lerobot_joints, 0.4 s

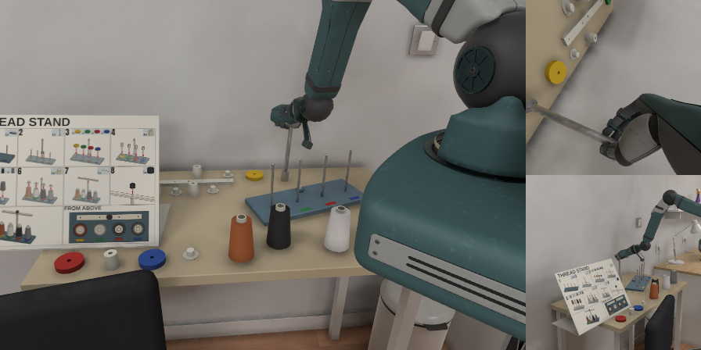R joints 34 57 103 -48 -66, 597 -394 959, 22 -81 -54, 97 22 7, 7, tips 14 34 124, 23 56 125, 6 57 125. Torso joints 760. Base. Camera 22 497 1309, 54 -72 -44, -79 -61 3
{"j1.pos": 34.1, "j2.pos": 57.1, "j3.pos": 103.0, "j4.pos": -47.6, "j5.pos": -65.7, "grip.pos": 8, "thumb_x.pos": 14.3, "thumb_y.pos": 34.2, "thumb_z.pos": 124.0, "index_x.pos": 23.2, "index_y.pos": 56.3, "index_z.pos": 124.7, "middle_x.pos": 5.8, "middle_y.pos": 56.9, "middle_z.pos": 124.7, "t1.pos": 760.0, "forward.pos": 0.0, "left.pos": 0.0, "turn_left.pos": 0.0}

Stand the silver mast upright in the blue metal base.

{"j1.pos": 32.7, "j2.pos": 58.1, "j3.pos": 105.6, "j4.pos": -54.2, "j5.pos": -69.9, "grip.pos": 0, "thumb_x.pos": 16.0, "thumb_y.pos": 44.1, "thumb_z.pos": 121.2, "index_x.pos": 22.4, "index_y.pos": 50.4, "index_z.pos": 122.6, "middle_x.pos": 5.9, "middle_y.pos": 52.9, "middle_z.pos": 122.9, "t1.pos": 759.9, "forward.pos": 0.1, "left.pos": 0.0, "turn_left.pos": 0.0}
